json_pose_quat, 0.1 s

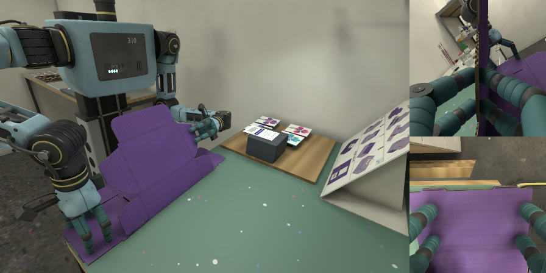R 412 -320 16, 0 0 -100, -100 0 0, 78, tips 19 -46 131, 19 48 131, -19 49 131, -19 -49 131. L 404 36 115, 13 -99 9, -81 -16 -57, 0, tips 19 6 130, 19 -7 130, -19 -6 130, -19 7 130. Base. Camera 803 -405 416, -55 70 -45, 77 63 3
{"right": {"position": [0.412, -0.320, 0.016], "rotation": [0.000, -0.707, 0.707, 0.000], "gripper": 0.078, "thumb": [0.019, -0.046, 0.131], "index": [0.019, 0.048, 0.131], "middle": [-0.019, 0.049, 0.131], "ring": [-0.019, -0.049, 0.131]}, "left": {"position": [0.404, 0.036, 0.115], "rotation": [0.297, 0.350, -0.577, 0.675], "gripper": 0.000, "thumb": [0.019, 0.006, 0.130], "index": [0.019, -0.007, 0.130], "middle": [-0.019, -0.006, 0.130], "ring": [-0.019, 0.007, 0.130]}, "base": [0.000, 0.000, 0.000]}

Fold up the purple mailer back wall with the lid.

{"right": {"position": [0.412, -0.321, 0.005], "rotation": [0.000, -0.708, 0.706, -0.002], "gripper": 0.064, "thumb": [0.019, -0.045, 0.132], "index": [0.019, 0.045, 0.132], "middle": [-0.019, 0.043, 0.133], "ring": [-0.019, -0.043, 0.132]}, "left": {"position": [0.458, 0.035, 0.135], "rotation": [0.389, 0.503, -0.473, 0.609], "thumb": [0.019, -0.007, 0.123], "index": [0.019, 0.012, 0.120], "middle": [-0.019, 0.011, 0.121], "ring": [-0.019, -0.012, 0.119]}}
